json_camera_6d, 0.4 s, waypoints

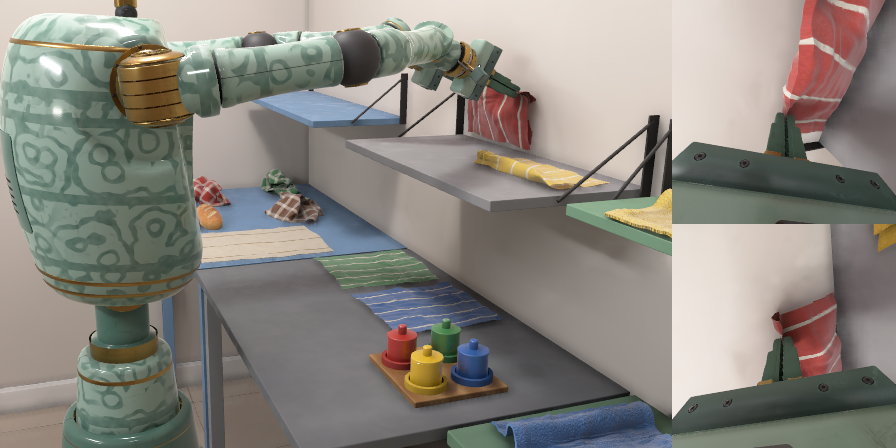R 356 -271 1556, 84 34 43, -43 90 12, 2. L 294 -317 1706, 85 35 40, -41 91 9, 2. Base. Camera 1408, 1 -97 -26
{"right": {"position": [0.356, -0.271, 1.556], "rotation": [0.345, 0.281, -0.895, -0.427, 0.897, 0.117], "gripper": 0.002}, "left": {"position": [0.294, -0.317, 1.706], "rotation": [0.330, 0.234, -0.915, -0.409, 0.909, 0.085], "gripper": 0.002}, "base": [0.000, 0.000, 0.000]}

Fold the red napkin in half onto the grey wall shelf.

{"right": {"position": [0.346, -0.253, 1.557], "rotation": [0.345, 0.280, -0.896, -0.429, 0.896, 0.115], "gripper": 0.000}, "left": {"position": [0.285, -0.299, 1.708], "rotation": [0.330, 0.235, -0.914, -0.412, 0.907, 0.084], "gripper": 0.000}, "base": [0.000, 0.000, 0.000]}
